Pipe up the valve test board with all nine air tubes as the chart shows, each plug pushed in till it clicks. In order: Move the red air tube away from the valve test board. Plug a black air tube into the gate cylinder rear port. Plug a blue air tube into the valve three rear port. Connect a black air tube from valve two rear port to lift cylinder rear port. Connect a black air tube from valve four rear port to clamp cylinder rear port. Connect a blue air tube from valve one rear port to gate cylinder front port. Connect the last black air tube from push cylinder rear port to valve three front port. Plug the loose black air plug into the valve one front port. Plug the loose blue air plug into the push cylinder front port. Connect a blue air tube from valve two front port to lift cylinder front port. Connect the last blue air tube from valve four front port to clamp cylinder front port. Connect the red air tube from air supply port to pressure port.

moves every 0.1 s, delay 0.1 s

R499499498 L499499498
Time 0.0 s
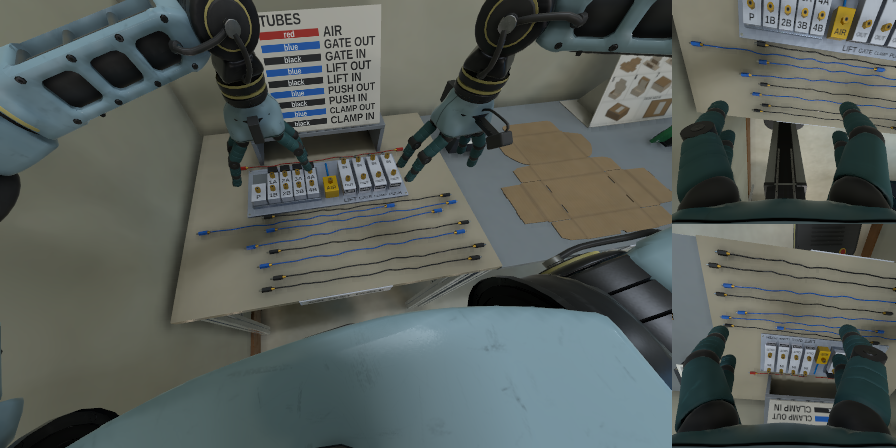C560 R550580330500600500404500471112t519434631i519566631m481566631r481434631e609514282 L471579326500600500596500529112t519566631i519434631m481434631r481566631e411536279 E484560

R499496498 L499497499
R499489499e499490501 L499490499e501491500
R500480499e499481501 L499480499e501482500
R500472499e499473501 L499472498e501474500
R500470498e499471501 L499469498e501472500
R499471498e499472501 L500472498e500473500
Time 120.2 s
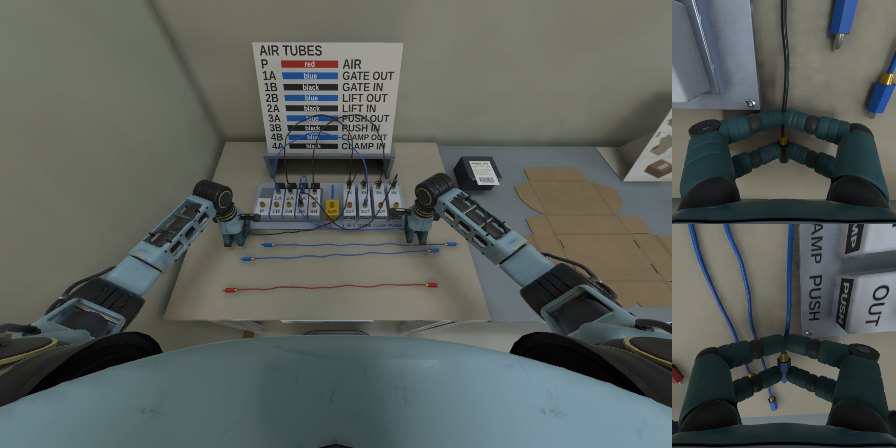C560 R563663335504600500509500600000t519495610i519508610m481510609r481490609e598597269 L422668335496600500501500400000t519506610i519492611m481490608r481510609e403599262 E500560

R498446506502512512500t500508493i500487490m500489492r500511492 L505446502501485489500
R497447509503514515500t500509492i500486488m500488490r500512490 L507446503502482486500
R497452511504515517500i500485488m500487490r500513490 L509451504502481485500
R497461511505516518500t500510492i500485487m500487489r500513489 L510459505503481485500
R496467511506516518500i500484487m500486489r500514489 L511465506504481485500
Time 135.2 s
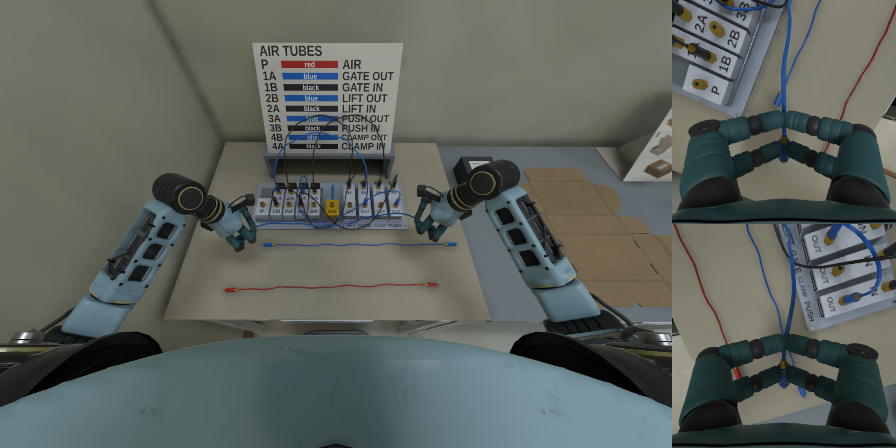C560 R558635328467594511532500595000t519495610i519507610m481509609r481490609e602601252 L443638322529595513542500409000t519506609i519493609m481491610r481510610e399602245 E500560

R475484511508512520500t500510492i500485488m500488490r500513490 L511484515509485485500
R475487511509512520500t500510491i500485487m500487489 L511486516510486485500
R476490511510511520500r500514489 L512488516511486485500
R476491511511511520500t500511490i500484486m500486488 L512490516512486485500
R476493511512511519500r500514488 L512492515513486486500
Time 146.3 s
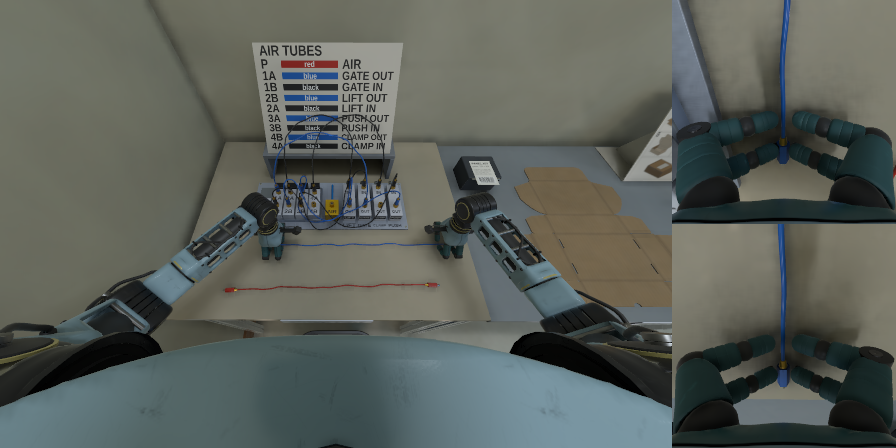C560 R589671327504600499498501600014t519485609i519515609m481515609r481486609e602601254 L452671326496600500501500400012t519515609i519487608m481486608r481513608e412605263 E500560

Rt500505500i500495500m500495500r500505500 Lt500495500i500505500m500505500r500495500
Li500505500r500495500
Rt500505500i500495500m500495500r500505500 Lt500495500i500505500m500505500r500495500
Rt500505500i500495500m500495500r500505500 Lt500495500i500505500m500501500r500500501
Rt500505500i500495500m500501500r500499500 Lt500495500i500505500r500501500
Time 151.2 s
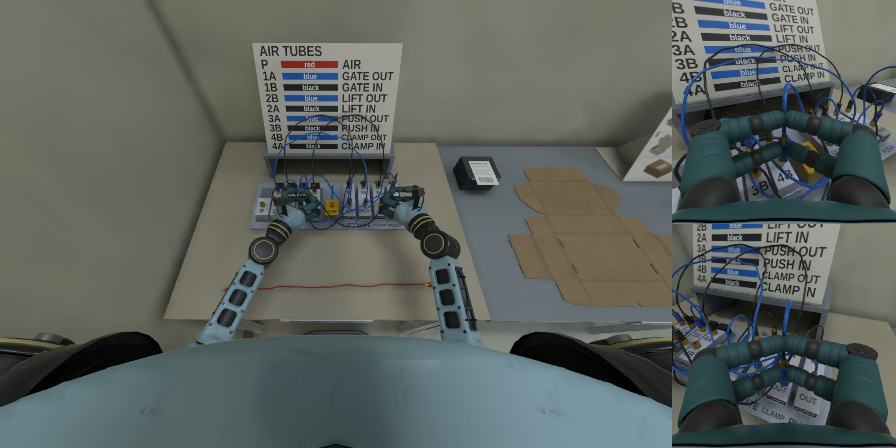C560 R541632352468523592594500533000t519494608i519506608m481509610r481491610e562616225 L481631351539507592592500460000t519507609i519494609m481490610r481510609e434617229 E500560

R491512510515518503500 L506512510506476499500
R494515512514519502500 L506513513504476499500
R497517513511518502500 L505515515502479500500
R499518515508515501500 L504518517501483500500
R499515513505510500500 L502516515500489500500
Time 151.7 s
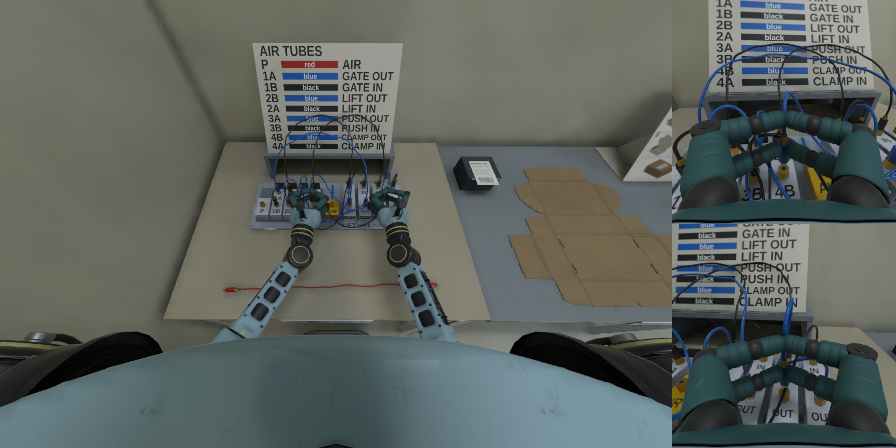C560 R538637358492503600600500508000t519494608i519506608m481509610r481491610e559617229 L482637357507500600600500493000t519507609i519494609m481490610r481510609e443618236 E500560

R499509508 L501510509500494500500
R499503503501503500500
R500500499500501500500
L500499499
R500500499
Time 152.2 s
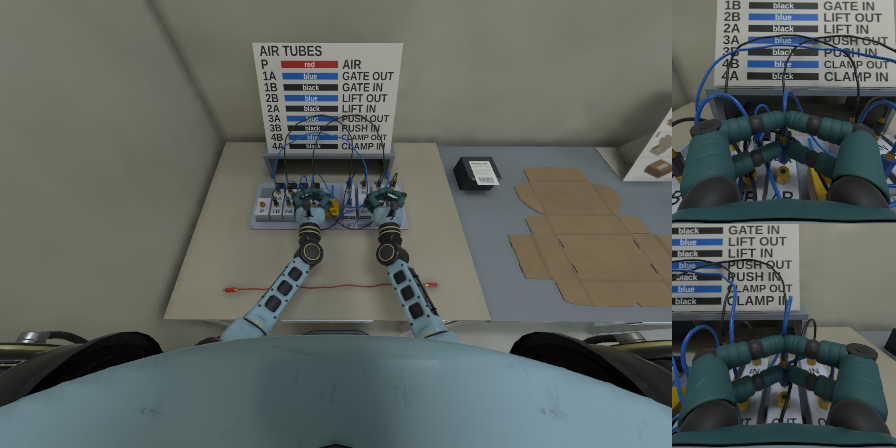C560 R539640360500500600600500500000t519494608i519506608m481509610r481491610e558617235 L483640360500500600600500500000t519507609i519494609m481490610r481510609e448617241 E500560

hold
hold
hold
hold
R500505498 L499504498
R500510498 L499508498
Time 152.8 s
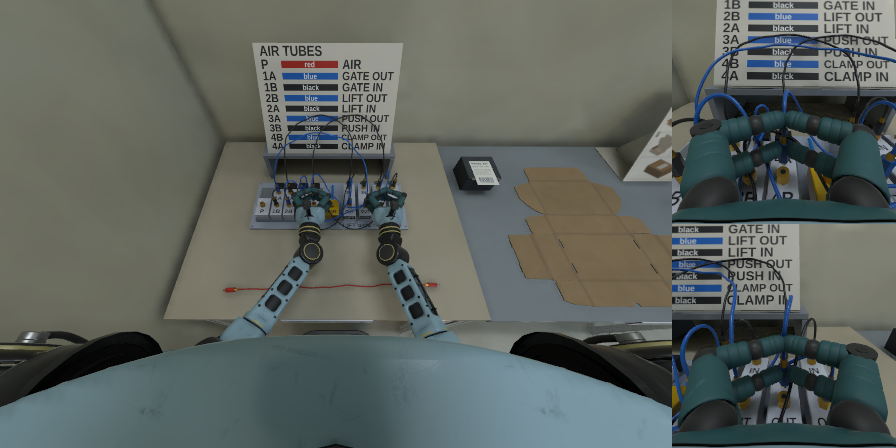C560 R539640360500500600600500500000t519494608i519506608m481509610r481491610e557617235 L483640360500500600600500500000t519507609i519494609m481490610r481510609e448617241 E500560

R500512498 L499511498
R500510499 L500509499
R500509499 L500509499
R501508499 L499508499
R501507499
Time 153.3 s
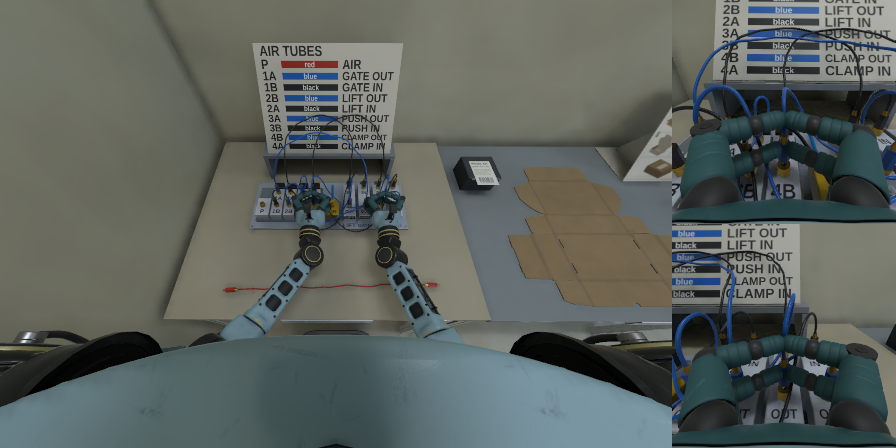C560 R539644360500500600600500500000t519494608i519506608m481509610r481491610e560618236 L483644360500500600600500500000t519507609i519494609m481490610r481510609e447617243 E500560

R501506500 Lr500494497
Lt500497498i500504497m500506496r500494496
Lr500493496
Li500505496m500507495r500492495
Lt500496498i500506496m500508495
R500507500 L501505501t500496497m500509494r500491494
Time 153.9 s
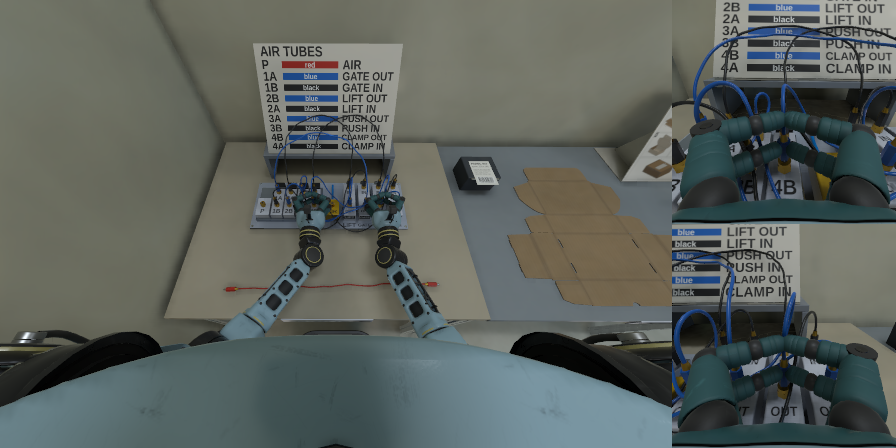C560 R539645361500500600600500500000t519494608i519506608m481509610r481491610e560618238 L482645361500500600600500500000t519506608i519494608m481491610r481510610e447617245 E500560

R500511501 L501510503t500496497i500507495r500490493
R501515502 L501513503t500495497m500510493
R501517502 L501514504t500495496i500508494m500510492r500489492
R501514502 L500512503m500511492r500489492
L500510502t500495496i500509493m500512491r500488491
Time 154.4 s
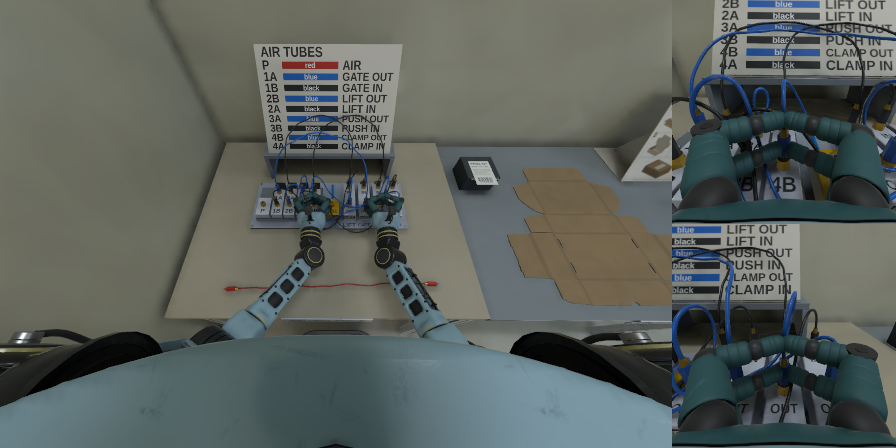C560 R539647362500499600600500500000t519494608i519506608m481509610r481491610e561618241 L483647362500499600600500500000t519505608i519495608m481491610r481509610e447617248 E500560

R501513501 Lt500494496i500510493
Lt500494495i500510492m500513490r500487490
R501513501
Lt500493495i500511491m500514489r500486489
Lt500493494m500514488r500485488
Li500512490m500515488
R501512501 Lm500515487r500484487
R501508501 Lt500492493i500513489m500516486
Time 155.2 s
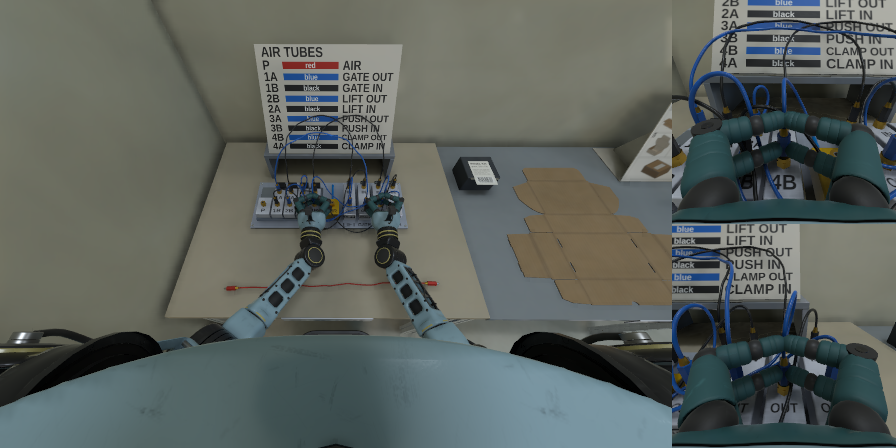C560 R539647362500499600600500500000t519494608i519506608m481509610r481491610e561618242 L483647362500499600600500500000t519505608i519495608m481491610r481509610e447617249 E500560

R501504501 Li500513488r500483486
R501506501 Lt500491493i500514488m500517486
R501509502 Lt500491492i500514487m500517485r500483485
R501511502 Li500515487m500518484r500482484
R501513502 Lt500490491i500515486
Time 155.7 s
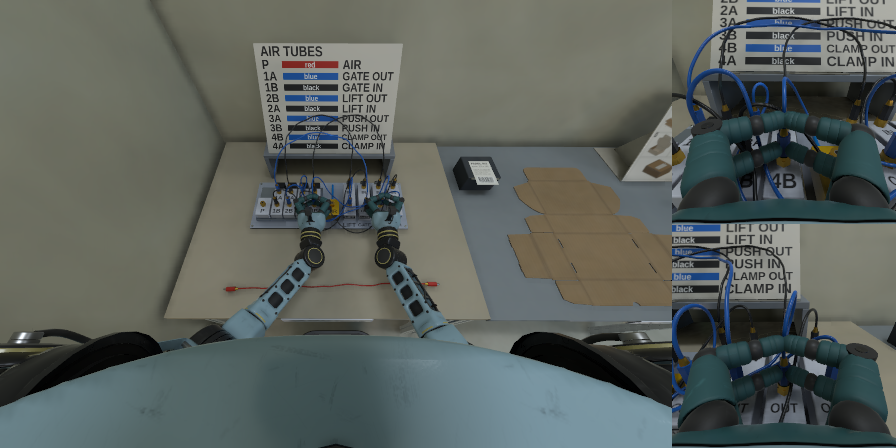C560 R539647361500500600600500500000t519494608i519506608m481509610r481491610e561618240 L483648362500500600600500500000t519505608i519495608m481491610r481509610e447617248 E500560

R501514502 Lm500518483r500482483
hold
hold
hold
R501502503t500509492i500486487m500483484r500517484 L501502503t500492493i500513488m500517485r500483485
Rt500505496i500492493m500488491r500512491 Lt500498497i500505495m500509492r500491492
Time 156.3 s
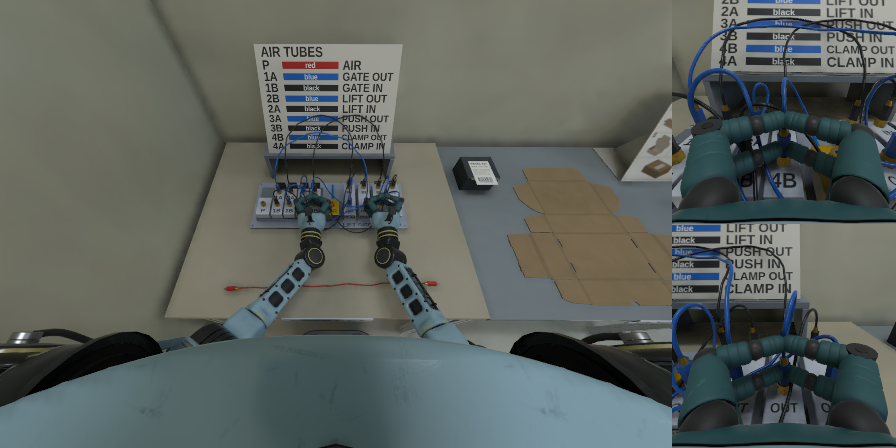C560 R539647362500500600600500500000t519494608i519506608m481509610r481491610e561618241 L483648362500499600600500500000t519505608i519495608m481491610r481509610e447617249 E500560

R501502503500500500500t500499500i500499499m500496497r500504497 Lt500506501i500495500m500499498r500501498
R501503503t500498501i500502501m500499499r500501499 Lt500509501i500491501m500495499r500505499
Rt500498501i500502501 Lm500494500r500506500
Lr500505501
Rr500503499 Lm500496501
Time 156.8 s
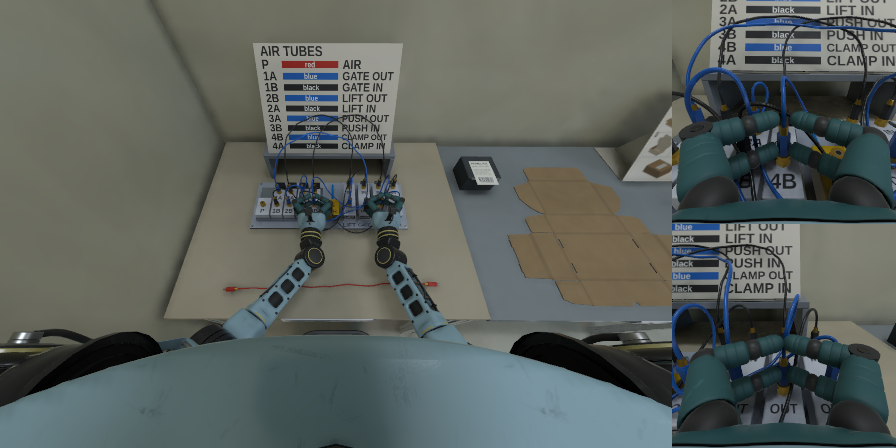C560 R539647361500500600600500500000t519492609i519508609m481510609r481490609e560618239 L483648361500500600600500500010t519514609i519487609m481486609r481514609e447617247 E500560

Rm500498500 Lr500501500
Rm500497500 Lr500499500
Rt500496500i500504500m500501500r500500499 L500501501t500504500i500495500m500495500r500503500
Rt500490500i500511500m500509500r500492500 Lr500504500
R500503502m500511500r500491500 Lm500496500
Rt500494500m500511500r500491500 Lr500502500
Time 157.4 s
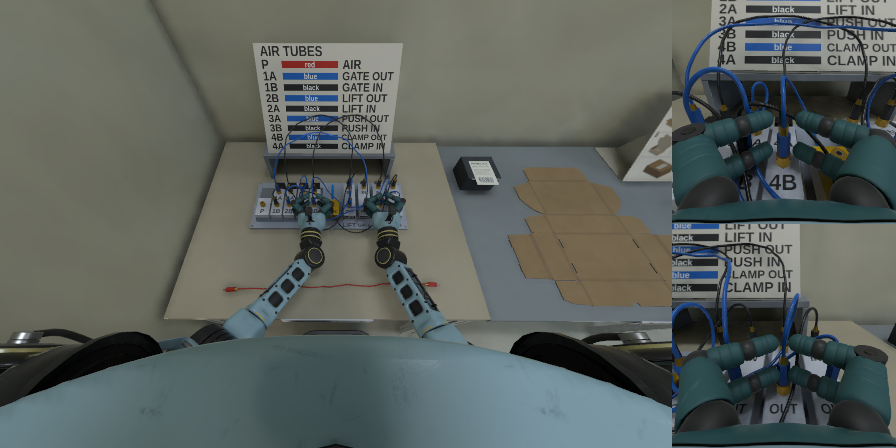C560 R539647361500500600600500500012t519485609i519514609m481514609r481486609e560618239 L483649361500500600600500500020t519518609i519482609m481480609r481517609e447617247 E500560

Rr500496500 L500500499
Rm500505500r500499500
hold
Rm500501500r500501500
R500500499m500499500 L500500499m500501500
R500498489500499500500 L500498489500501500500
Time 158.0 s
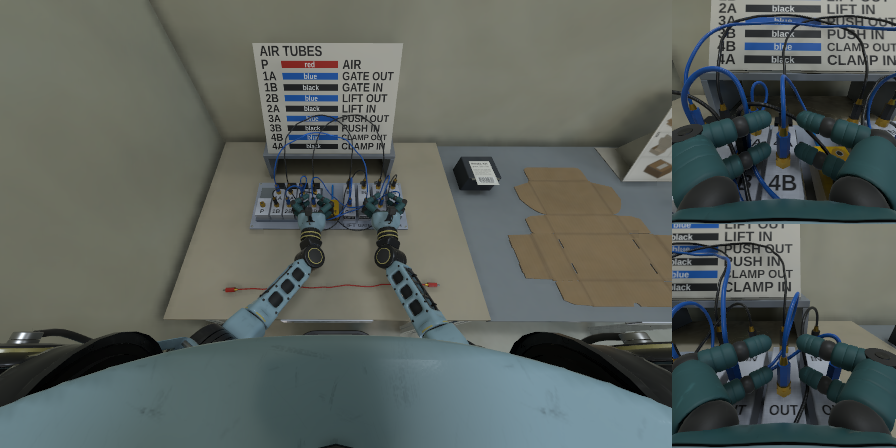C560 R539647361500500600600500500021t519482609i519519609m481523609r481481609e560618239 L483649361500500600600500500021t519518609i519481609m481479609r481518609e447617247 E500560

R500496475499498500500m500498501 L499496476499503500500
R501492462495493500500m500498501 L496492466497509500500m500501500
R501487455491488500500m500498500 L492487463496516500500
R502486457487484499500m500498500 L487485466494521500500
R502487464485482498500 L485485470493523501500
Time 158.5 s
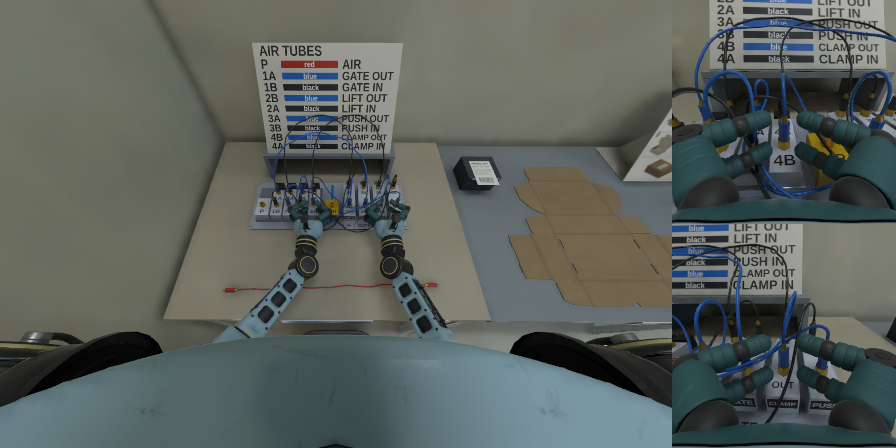C560 R539646351493505600600500507021t519482609i519519609m481520609r481482609e563617227 L482647352508503600600500492021t519518609i519481609m481481609r481519609e441618236 E500560

R503490471484482496500 L483486473491522502500
R504492475484482495500 L482486474490522503500
R506493476483483494500 L481486473488521505500e516492457
R508494477482484494500 L480487471487519507500e523493463
R510495478482486493500 L478491470484516509500e516493472
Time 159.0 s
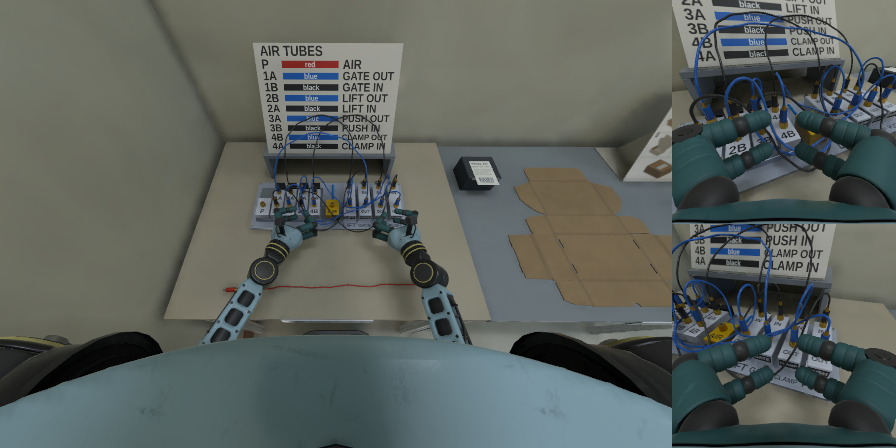C560 R540642338470528591595499532021t519482609i519519609m481519609r481482609e563613213 L476642341538517591592499461021t519519609i519481609m481481609r481519609e432614220 E500560

R511496480482486492500 L478495470483514510500e500493482
R511497481481486491500 L478497472482513511500e490494490
R511498481481486490500 L479498473482512512500
R512498481482487489500 L480499475482512513500
R514498481483487488500 L481500475482512514500
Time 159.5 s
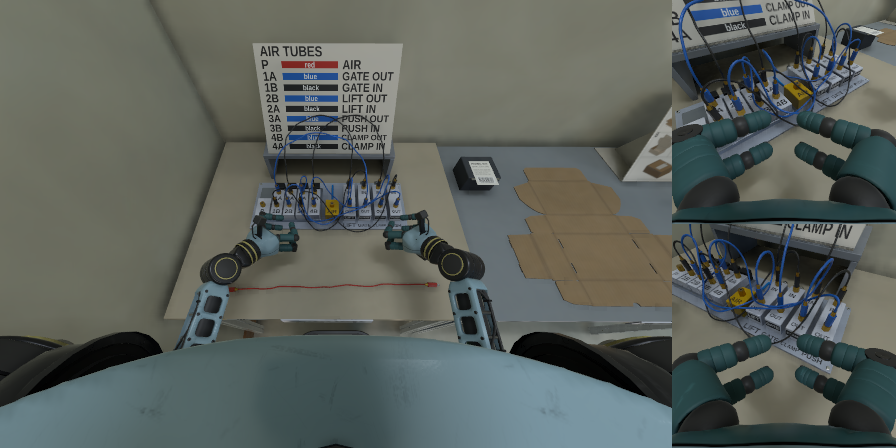C560 R543641329458554573586500551021t519482609i519519609m481519609r481482609e568612213 L468639328552543574582500442021t519519609i519481609m481481609r481519609e433612211 E500560

R515498481483486488500 L482500476483512514500
R515499481483486487500 L481501477484512515500
R516500481484485487500 L482502478485513515500
R517501481485485486500 L481503479485513515500
R517502481486484486500 L481504479486514516500
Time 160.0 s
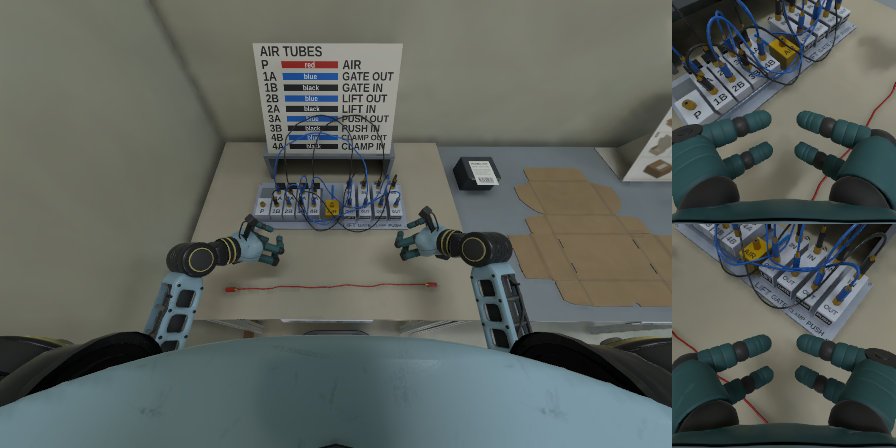C560 R549641321457576549575499567021t519482609i519519609m481519609r481482609e580612219 L460640317551569551570501429021t519519609i519481609m481481609r481519609e422610214 E500560

R517503481487484486500 L481504480486514516500
R517505480488484486500 L481506480487515516500
R517506480489483486500 L480507480488515516500
R516508480490482485500 L479508480490515517500
R516509480491482485500 L478509480491516517500
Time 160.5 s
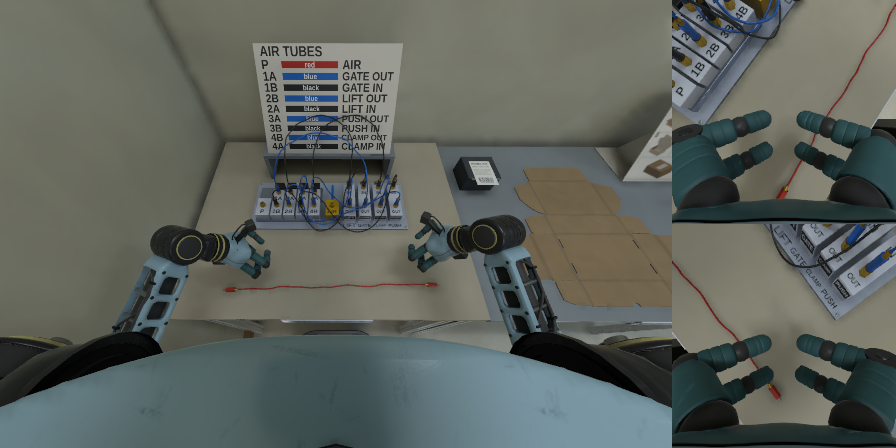C560 R556642312466590525557499582021t519482609i519519609m481519609r481482609e591609225 L452643308542587527554500416021t519519609i519481609m481481609r481519609e410607220 E500560

R515511480492482485500 L478510480491516517500
R514513479493481486500 L477512480492516517500
R513515479494481486500 L477514480493517517500
R512518480495480486500 L475516480494518517500
R511522480496480487500 L474520480495518517500
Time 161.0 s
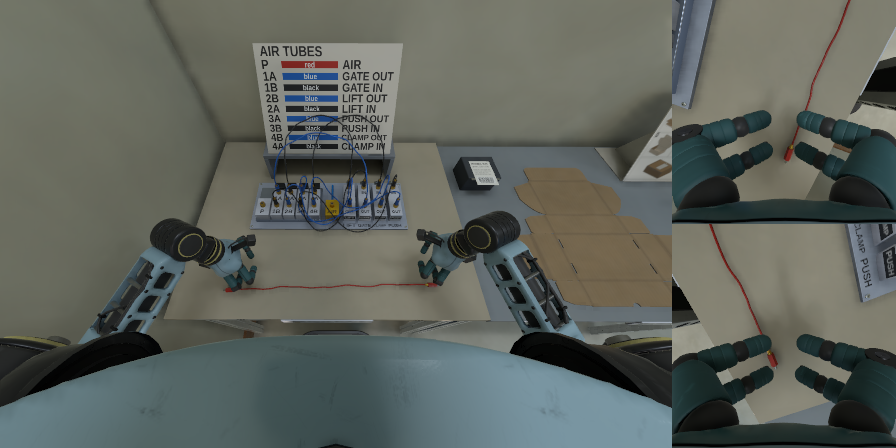C560 R563647303482598508533498594021t519482609i519519609m481519609r481482609e599605228 L442648299523597509534500406021t519519609i519481609m481481609r481519609e401602224 E500560

R510526481497480487500 L473524479496518516500
R508529484498482489500 L477527482498516513500
R505529489499486491500 L483528486499513510500
R503521493499491495500 L490521492499508506500
L495512496
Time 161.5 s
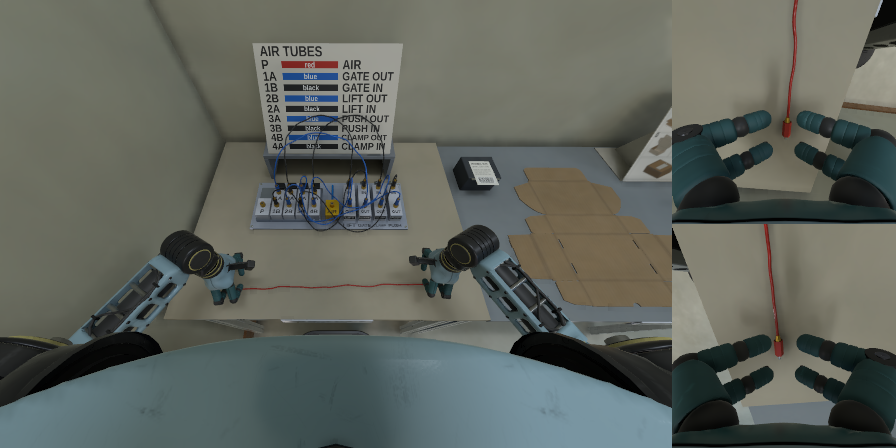C560 R567658296498600501506499600021t519482609i519519609m481519609r481482609e604601228 L432658292503600501510500400021t519519609i519481609m481481609r481519609e395597224 E500560

R501504499 L498504499500501501500
R500501499
hold
hold
R498510497500500498500t500501499i500498499m500499499r500501499 L500511498500501502500i500501500m500501500r500499500
R496520496500501496500t500504498i500494497m500494497r500506497 L500522497500501504500t500497499i500505498m500505498r500495498
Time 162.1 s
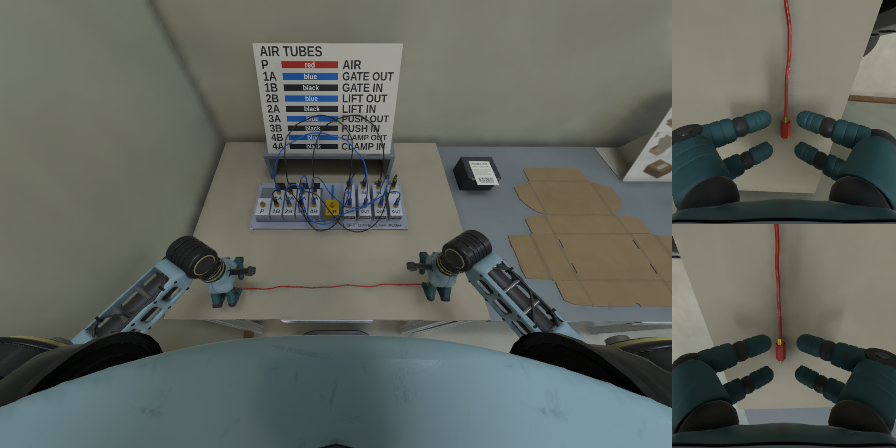C560 R567661295500600501502499600021t519482609i519519609m481519609r481482609e604601228 L430661291500600500506500400021t519519609i519481609m481481609r481519609e395596224 E500560

R496525496t500502499i500497499m500497499r500502499 L500527497500501504500t500497500i500504500m500504500r500497500
R498523497t500504498i500493497m500493497r500507497 L500524498t500497499i500505498m500504498r500495498
R499518498t500500501i500499500m500499500r500501500 L500518499t500500501i500500501m500500501r500500501
R500512499t500503499i500495498m500496498r500505498 L501512499t500497499i500504498m500504498r500496498
R500506499t500500502i500502503m500502503r500498503 Lt500500501i500499501m500500501r500501501
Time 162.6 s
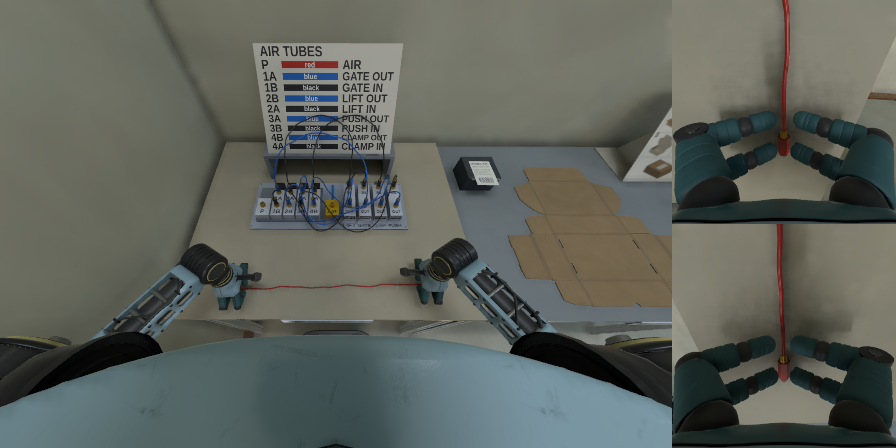C560 R566670294504600500503500600011t519485607i519513607m481513607r481487606e601603228 L430670290496600500505500400014t519516608i519486608m481485608r481514608e397599224 E500560

R500502500i500503502
Ri500503502 L500501500t500501501
Rt500499500m500501501 Lm500499501
hold
hold
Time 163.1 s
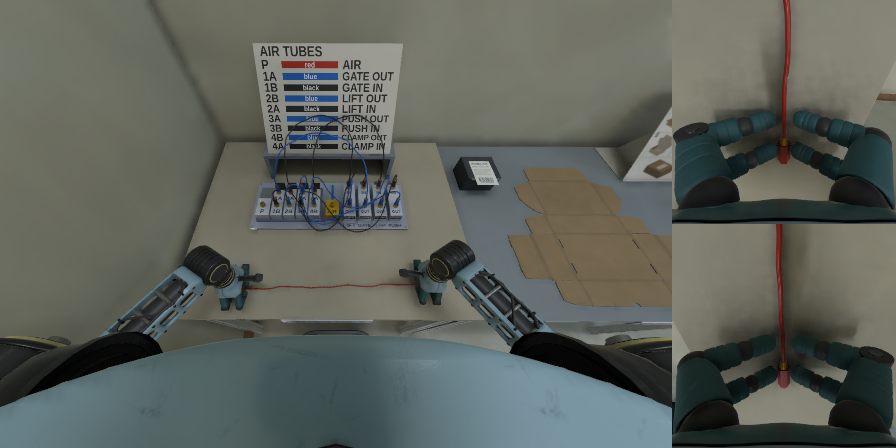C560 R566672294504600501503499600013t519485609i519515609m481515609r481485609e601604228 L430672290496600500505500400014t519515609i519485609m481486609r481515609e398599224 E500560

Rt500505500i500495500m500495500r500505500 L500499499t500495500i500505500m500505500r500495500
hold
Rt500505500i500495500m500495500r500505500 Lt500495500m500505500r500495500
Rt500505500i500495500m500495500 Lt500495500i500505500m500505500r500495500
R500500499t500505500i500495500m500500499r500500499 Lt500495500i500505500m500499500r500501500
Rt500505500i500495500 Lt500495500r500501500
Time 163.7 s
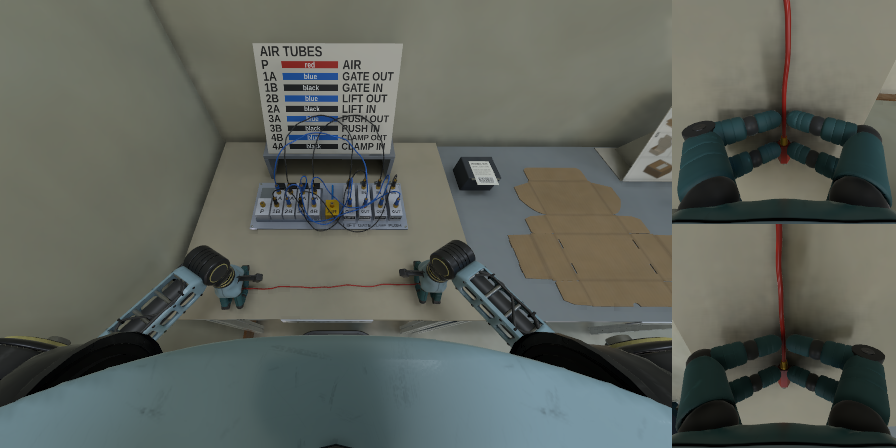C560 R566672294504600501503499600002t519491609i519509609m481510610r481489610e601604228 L430672290496600500505500400003t519509609i519490609m481490610r481511610e398599224 E500560

Rt500501499i500498498m500495497r500505497 Lt500499499i500501499m500503498r500497498
Rt500502498i500496497m500493497r500507497 Lt500498497i500504497m500507496r500493496
Rm500493497 Lm500507497r500493497
hold
Rt500502498
Rt500503498i500496497m500493496r500507496 Lt500497498i500504497m500506496r500494496
Ri500495496m500492495 Li500505497m500507496r500493496
